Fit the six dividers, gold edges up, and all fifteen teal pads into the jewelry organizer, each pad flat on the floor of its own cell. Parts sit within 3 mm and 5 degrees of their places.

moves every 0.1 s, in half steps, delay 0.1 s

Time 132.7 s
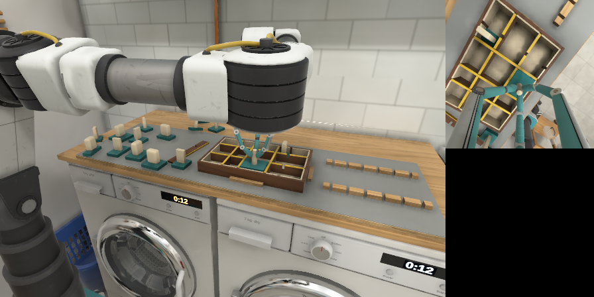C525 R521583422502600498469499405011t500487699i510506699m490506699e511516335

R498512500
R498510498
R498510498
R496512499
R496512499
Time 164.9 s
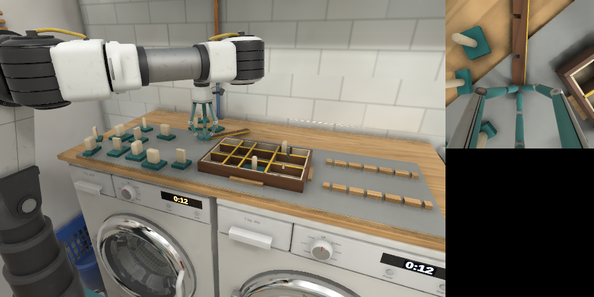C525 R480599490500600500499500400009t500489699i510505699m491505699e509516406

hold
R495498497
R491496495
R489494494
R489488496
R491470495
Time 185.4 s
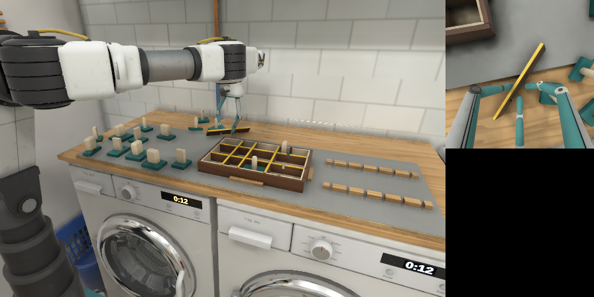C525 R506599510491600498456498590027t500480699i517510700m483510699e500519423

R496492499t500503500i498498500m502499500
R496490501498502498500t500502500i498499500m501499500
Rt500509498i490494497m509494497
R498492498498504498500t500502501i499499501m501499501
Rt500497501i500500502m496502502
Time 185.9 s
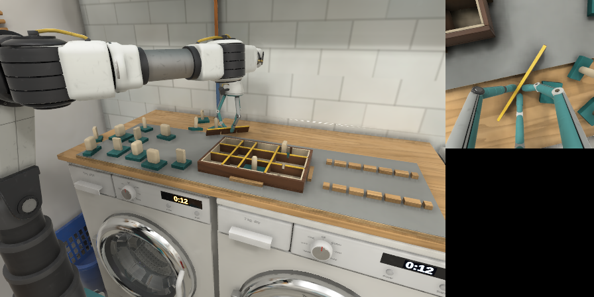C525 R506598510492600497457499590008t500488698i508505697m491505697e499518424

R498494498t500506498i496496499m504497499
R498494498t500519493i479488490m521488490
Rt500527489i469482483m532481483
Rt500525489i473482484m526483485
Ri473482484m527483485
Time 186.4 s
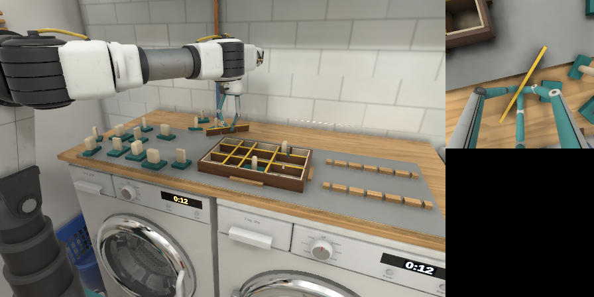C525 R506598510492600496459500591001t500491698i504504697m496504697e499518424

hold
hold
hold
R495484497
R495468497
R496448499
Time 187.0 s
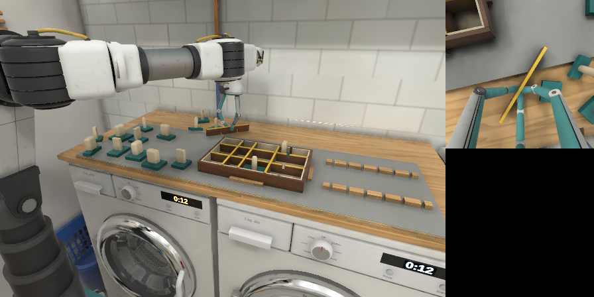C525 R506597510492600496459500591001t500491697i503504697m496504697e499518424

R497434496
R504410487500494500500
R513392468500490500500
R530398435500482498500
R546422402500474498500
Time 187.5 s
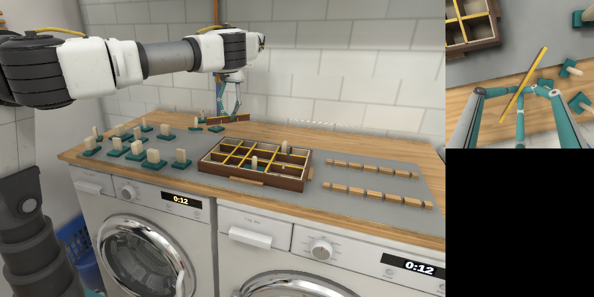C525 R507583509492600496456500590001t500491697i503504697m496504697e500511422

R560456377500468498500
R566476366500464498500
R568490362502462498500
R566494362502460498500
R566498362500458498500
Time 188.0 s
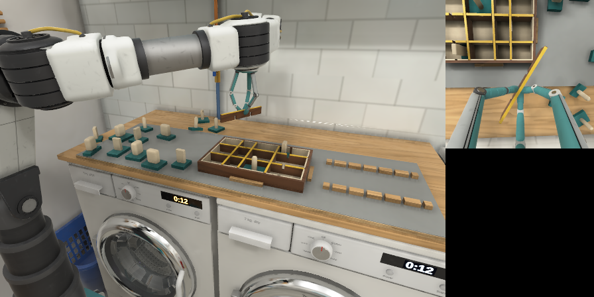C525 R519573485495600496437500578001t500491697i503504697m496504697e511507399

R566498364499458496500
R566498364499458496500
R566496364502460498500
R566496362500464498500
R564498367500466498500
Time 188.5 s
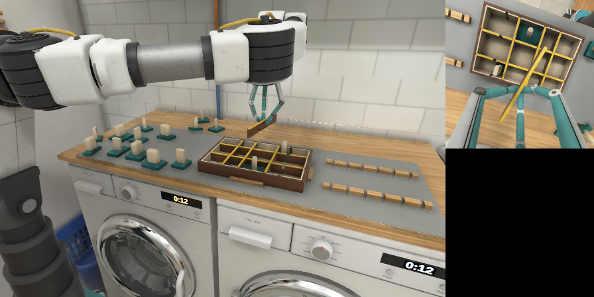C525 R534573456499600496417501556001t500491697i503504697m496504697e516510372

R557512382500472498500
R546528404500478498500
R527542439
R512550470
R501552492
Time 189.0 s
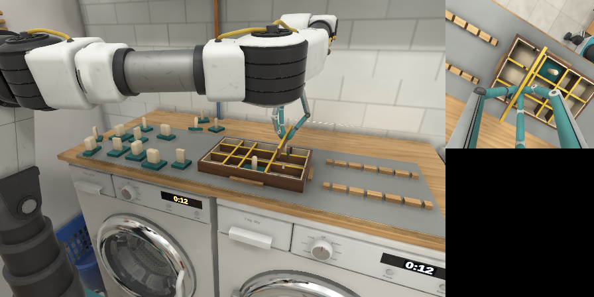C525 R546577433500600497408502539001t500491697i503504697m496504697e515513352

R498548498
R498532500
hold
hold
R496498499
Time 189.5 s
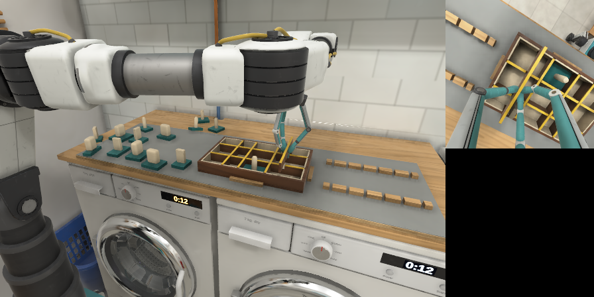C525 R547586432500600496408502538001t500491697i503504697m496504697e515515351

hold
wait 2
R498500498500500502500
R498502498
R498504498
R498504500
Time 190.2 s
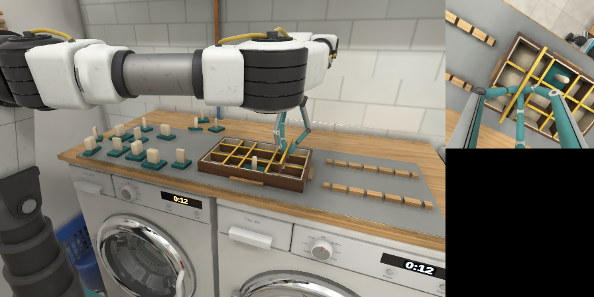C525 R547587432500600496408501538001t500491697i503504697m496504697e515515351

R496506501
R496508499
R496510499
R498508498
hold
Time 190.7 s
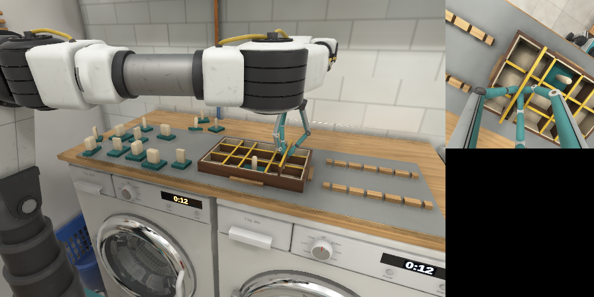C525 R547589432499600496408501538000t500491697i503504697m496504697e515515351

hold
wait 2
R496498499498502500500
R498502498
R498506498
R498510498
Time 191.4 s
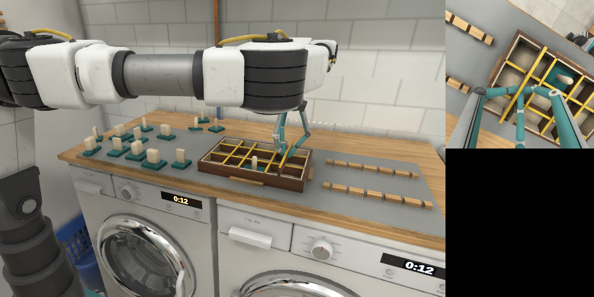C525 R547590432499600495408501539000t500491697i503504697m496504697e515515351

R496510499
R496510499
R496510501
R498510500
R498510498
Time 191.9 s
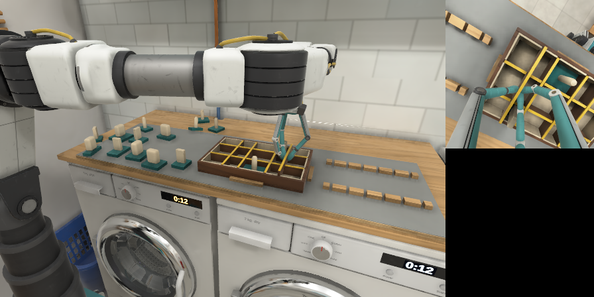C525 R547592432499600495408501539000t500491697i503504697m496504697e515516352

R498510498
R496510499
R496510499
hold
R498502498
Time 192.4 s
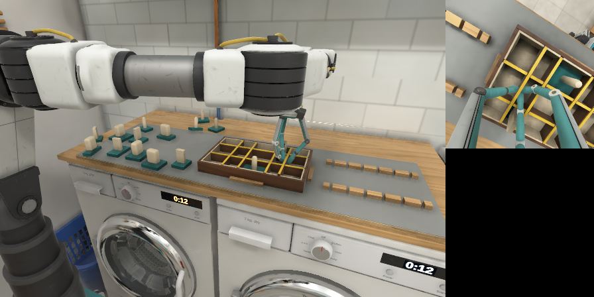C525 R547595432499600495408501539000t500491697i503504697m496504697e515516352

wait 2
R496500499t500512495i486491493m514491493
R495500497t500499500i500499500m500500501
R495498495i501500500m499500500
R495498493t500499500i501501500m499501500
R495496493t500499500i501501500m499500499
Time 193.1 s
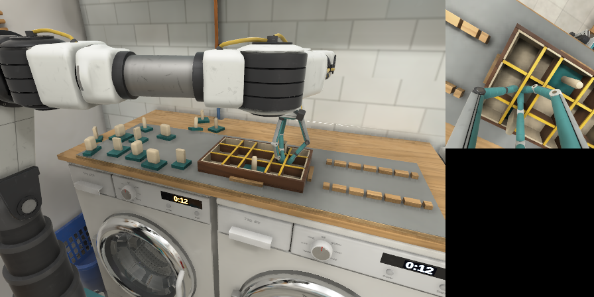C525 R546596432499600495408501539004t500489698i505505698m494505698e515516351

R495496493
hold
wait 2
Rt500498500i502501500m498501500
R496494499
Rt500499500
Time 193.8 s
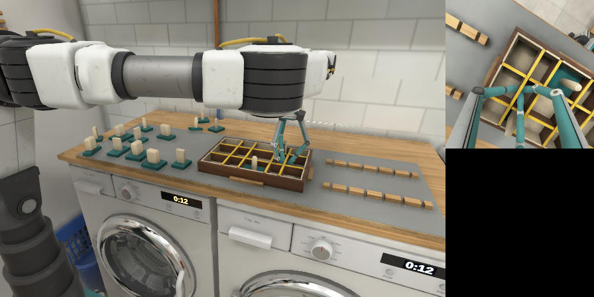C525 R546596431499600495408501539007t500487698i506506698m493506697e515516350

R496492499i505501500m497501501
Rt500498501i506501501m495501502
Rm495502502
R498496500t500498501i503501501
Rt500498501m498501501
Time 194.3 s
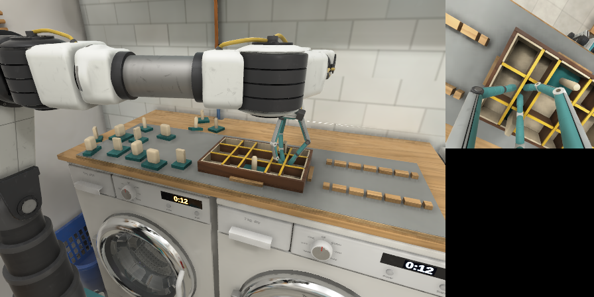C525 R546595431499600495408501539017t500484699i513508699m487508699e515516350

hold
Rm499500500
R496484499i501500500
R496460499
R486434514t500495500i505502500m496502500e504484512
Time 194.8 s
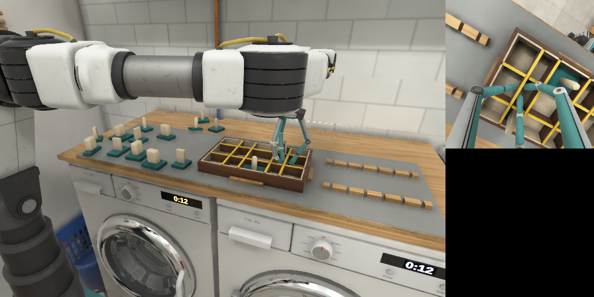C525 R546594431499600495408501539021t500483700i515508699m485509699e515516350

R470414543500498498500e507476535
R449418579t500497500
R432442610500496500500
R420468628502496500500
R416486636502494500500
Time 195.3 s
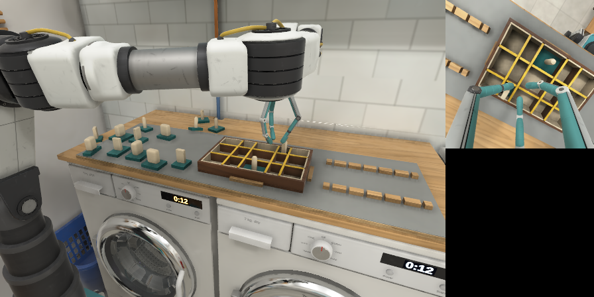C525 R538580444500600495407501538030t500478700i519510699m482511699e516512359

R414494639502494500500
R412496639502494500500
R412498639504494499500e482490622
R412496639
R412496639504494499500
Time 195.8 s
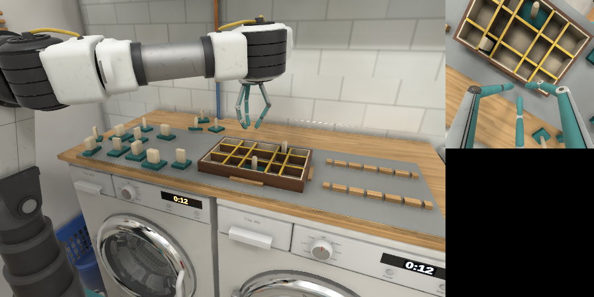C525 R521580474500600497406501534030t500478700i519510699m481511700e515510384

R412496639
R412498639504494499500
R414498637
R414498637504496499500
R414498637504496499500
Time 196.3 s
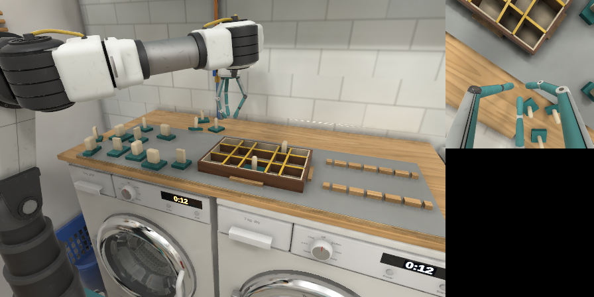C525 R503580504500600498405501531030t500478700i519510699m481511700e505508413

R425508619504496499500
R444524585
R467528548
R485520521
hold
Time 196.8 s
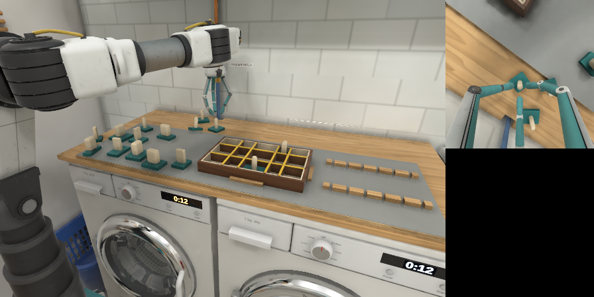C525 R491583524500600499404500529030t500478700i519510699m481511700e490511434

hold
hold
hold
R498508498
R498520498
R498536498
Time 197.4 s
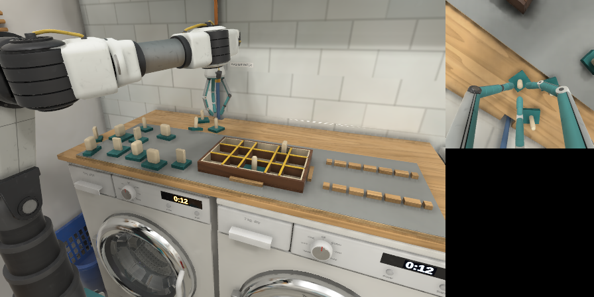C525 R491584525500600500404500529030t500478700i519510699m481511700e490511435

R498540498t500503500i498499500m502499500
R496534499t500505500i493497500m504497500
R496524499t500505500i496498500
Rt500505500i496498500m504498500
Rt500505500i497498500m504498500
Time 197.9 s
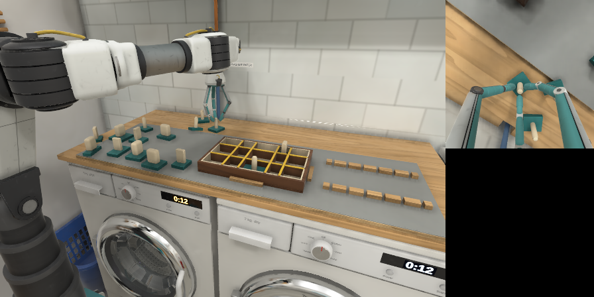C525 R491592525500600500404500529021t500483700i514508699m485508699e490515435

Rt500504498i495497498m505497498
Rt500501500i499500500m502499500
Rt500503499i498499499m503498499
Rt500508498i492495497m508496497
Rt500512496i486492494m514492494
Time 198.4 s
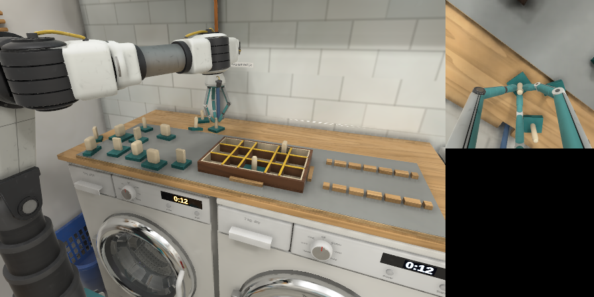C525 R491593525500600500404500529014t500487699i512507699m488506699e490515435

Ri485491494m515491494
R497486496
R497468496
R501438492502498500500m514492495
R505410481
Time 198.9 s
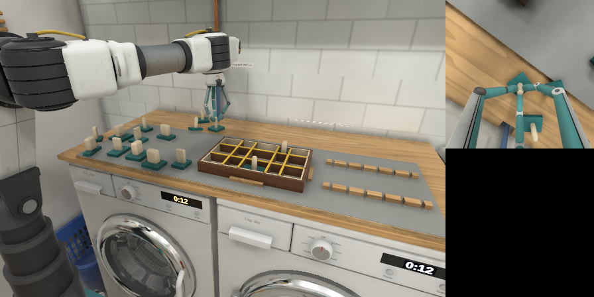C525 R491591524500600500404500529010t500489699i511506698m490506698e490515435

R519402455500496500500
R538412417500494500500
R555436384498492502500
R564460365500490502500e581484370
R569480356498488502500
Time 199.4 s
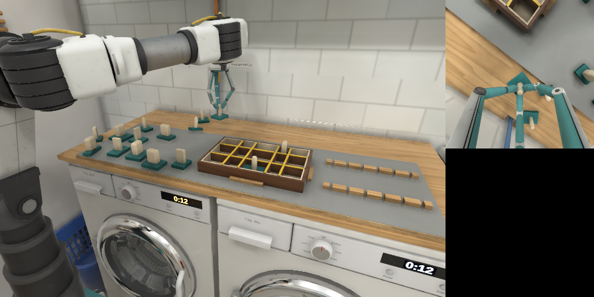C525 R497574513500600501403500526010t500489699i511506698m490506699e499507423

R569492354498488500500
R567498354498488500500
R567496356498488500500
R567496356498486502500
R569496356498486502500
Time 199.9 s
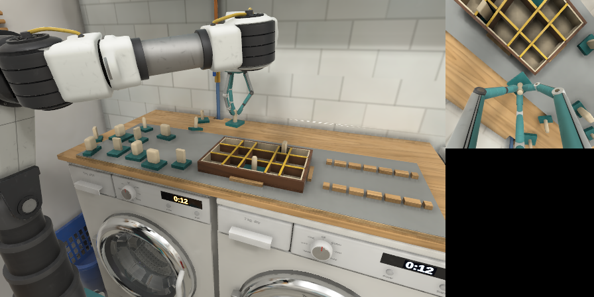C525 R512572483500600501402500517010t500489699i511506698m490506699e513507393

R569498354498486502500
R569498354498486500500
R567496356498488500500
R567496356498488500500
R569496356498488500500
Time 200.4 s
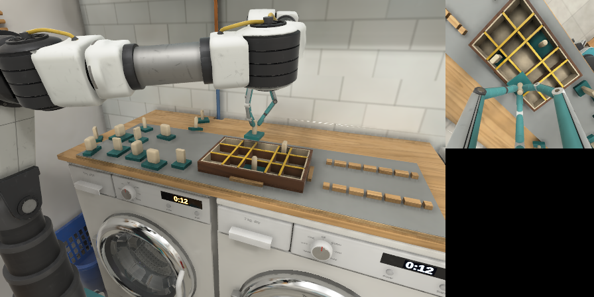C525 R527572453499600500400499507010t500489699i511506698m490506699e516510364

R569498356500488500500
R569500356500490500500
R567504358500492500500
R556516380498494500500
R538532415
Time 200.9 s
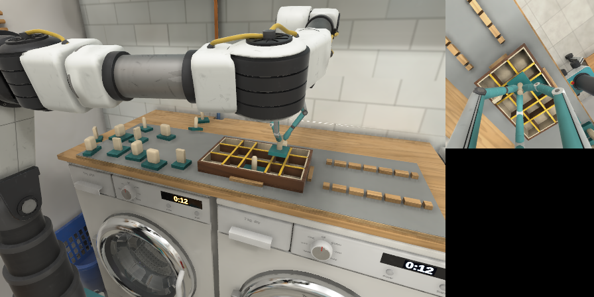C525 R542572423498600501400498499010t500489699i511506698m490506699e512514339

R519536453498496500500
Rm515493494
R501510494
R498500498
hold
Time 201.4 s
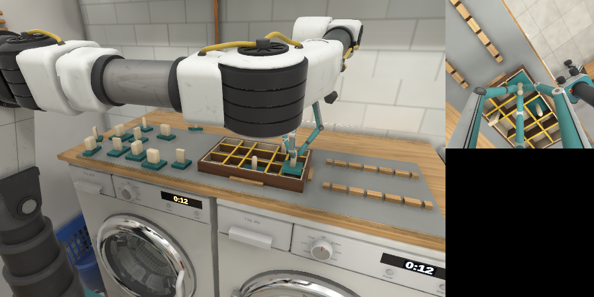C525 R547578411498600500400498497010t500489699i511506698m490506699e509516332

hold
hold
R496500501502506498500
R494502503503510495500
R494506503503510495500
R496508501
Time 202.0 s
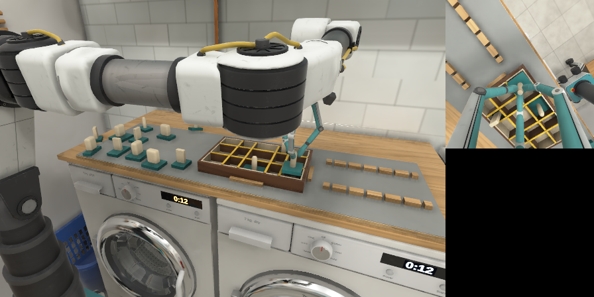C525 R547579412499600501400499500010t500489699i511506698m490506699e509516331

R498508498
R498508498
R496508499
R496510499
R496512499i485493495m514492494
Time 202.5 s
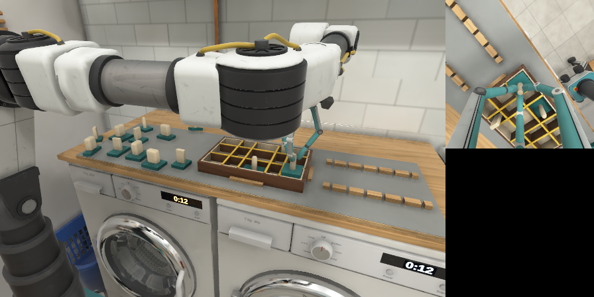C525 R547581412500600501400500502010t500489699i511506698m490506699e509516330

R498512498
R498512500
R498510500
R496510501
R496510499
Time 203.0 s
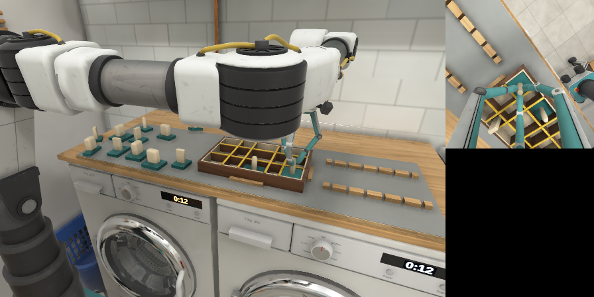C525 R547584412500600501400500502010t500489699i511507699m490506699e509516330

R496512499
R498512498
R498512498
R498512498
hold
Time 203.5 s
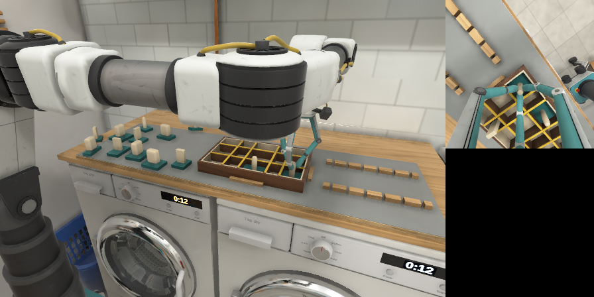C525 R547588412500600501400500502010t500489699i511507699m490506699e509516330

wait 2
Rt500505498i493496497m507496497
Rt500501500i500500501m500500501
Rt500499500i501500500m499500500
Rt500498500i501501500m499501500
Rt500498500i502501500m499501500
Rt500497500i502501500m498501500
Rt500495500i504502500m496502500
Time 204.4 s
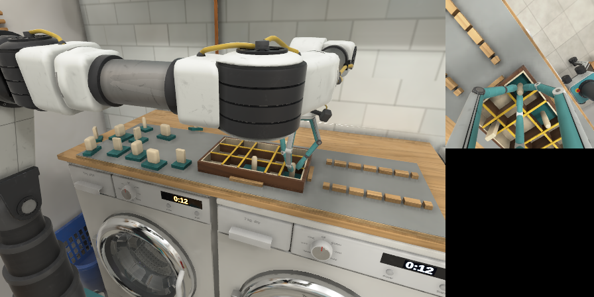C525 R547589412500600501400500502015t500487699i513508699m488507699e508517330

Rt500495500m496502500
Rm497502500
hold
R496484501
R496462499
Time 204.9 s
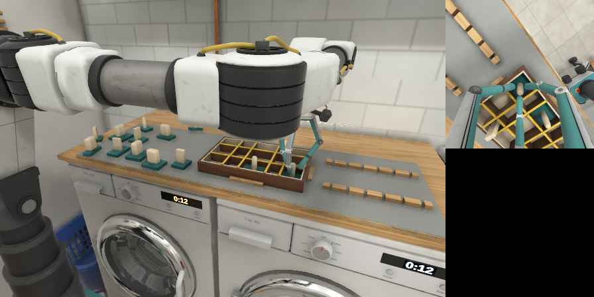C525 R547588412500600501400500502026t500481699i517510699m483510699e508517330

R485448521t500497500i502501500m498501500
R466448554502500498500
R446462593504498497500
R431478618506498497500
R425490629508498497500
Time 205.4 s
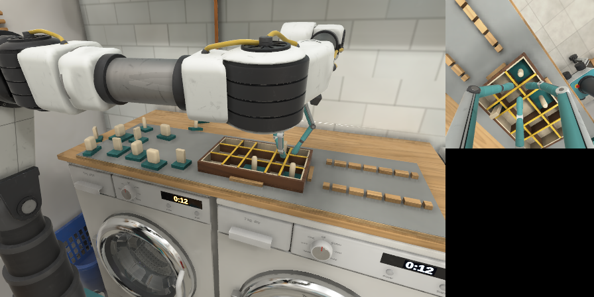C525 R542580422501600502400501501030t500478699i519511699m481511699e510516334

R421496633508498497500
R421498633510498497500
R422496635510498497500
R421496633512496496500
R421496633512496496500
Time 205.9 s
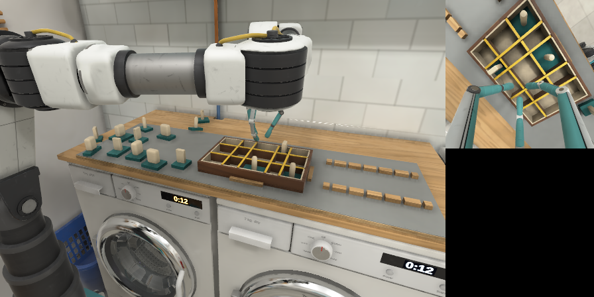C525 R526580450503600508400503500030t500478699i519511699m481511699e515515354

R421498633512496496500e504468603
R421498633512496496500e496464608
R421496633511496494500e491466611
R421496633513498494500
R421498633513496494500
